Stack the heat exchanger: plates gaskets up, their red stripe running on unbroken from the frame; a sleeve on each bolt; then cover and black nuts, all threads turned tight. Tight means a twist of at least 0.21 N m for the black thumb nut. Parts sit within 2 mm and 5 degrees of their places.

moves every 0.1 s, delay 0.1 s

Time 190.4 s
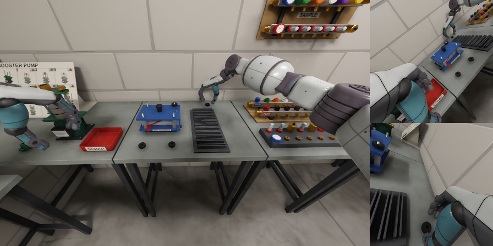C538 R533594429499600500414499552048t521523653i533592654m509592655e601544315 L406561311500600500473500404060t521482653i530402654m505402654e323538206 E499537

hold
R501505500m500499500
R501510500500501499500t500504500i500497500m500496500
R501512499t500505500i500496500m500495500
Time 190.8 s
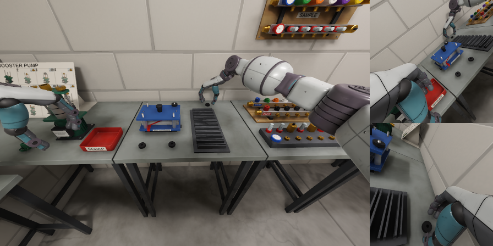C538 R533596429500600500415500552048t521524653i533592654m509591655e600545315 L406561311500600500473500404060t521482653i530402654m505402654e323538206 E499537

R501511499t500505500m500495500
Rt500504500i500496500m500495500
R500502500t500504500m500495500
Rt500504500i500496501m500495500
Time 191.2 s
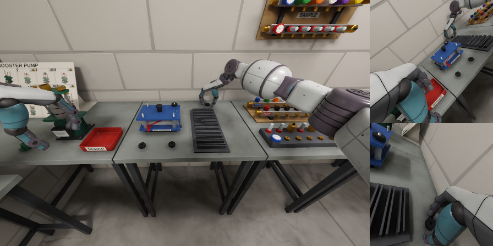C538 R534599428500600500415500553036t521529653i533586654m509585655e601547315 L406561311500600500473500404060t521482653i530402654m505402654e323538205 E499537

Rt500504500i500497501m500495500
Rt500505500i500495500m500495500
Rt500505500i500493500m500495500
Rt500505500i500494500m500495500
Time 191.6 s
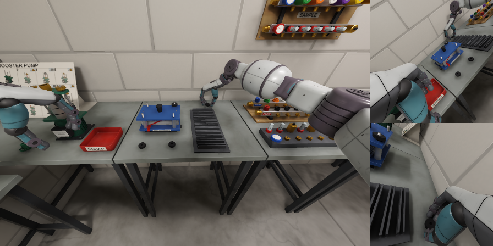C538 R534599428500600500415500553025t522534654i533580655m509578655e601547315 L406561311500600500473500404060t521482653i530402654m505402654e323538206 E499537

Rt500499500i500494500m500500499
Rt500505499i500498499m499498499
R500499500t501511497i499497498m499496498
R498491499
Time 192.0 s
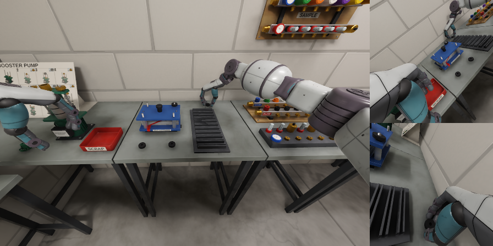C538 R534599428500600500415500553022t522535654i534578655m509577654e601547315 L406561311500600500473500404060t521482653i530402654m505402654e323538206 E499537

R493482496500499499500t500508498m500497499
R479477489500496499500t500508498m500496499e498486501
R466477483500493500500i500495499e496487502
R457479478500491500500e492490505
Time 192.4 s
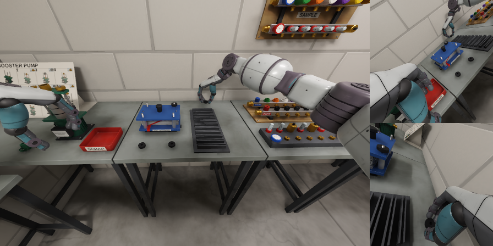C538 R527592425501600500413501549022t522536653i533579655m509577655e601543315 L406561311500600500473500404060t521482653i530402654m505402654e323538206 E499537

R454481476500490500500e490492505
R453482476500490500500e488492505
R453482476500490501500t500509498e486492506
R453482476499490501500t500508498i499496499e483492507
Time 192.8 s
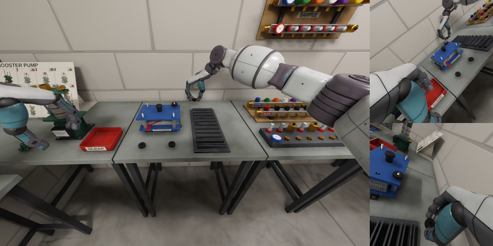C538 R508583415501600501407501536022t522536653i534579655m509577655e597539317 L406561311500600500473500404060t521482653i530402654m505402654e323538206 E499537

R453482476499490500500e479492508
R453483476500490500500e480492507
R453482476500490500500e477492508
R453483475499490500500e474493508
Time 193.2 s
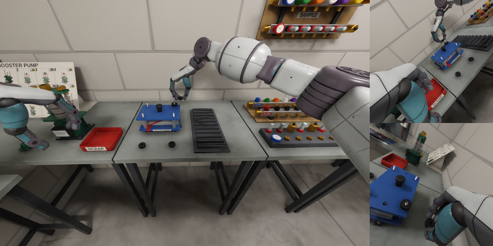C538 R487575405501600501402501521022t521536653i534579655m509577655e589535320 L406561311500600500473500404060t521482653i530402654m505402654e323538206 E499537

R452481476499490501500e473491507
R453482476500490501500e471491508
R454483476500490500500t501509498i499495499e470493507
R455482477500491500500e469491506
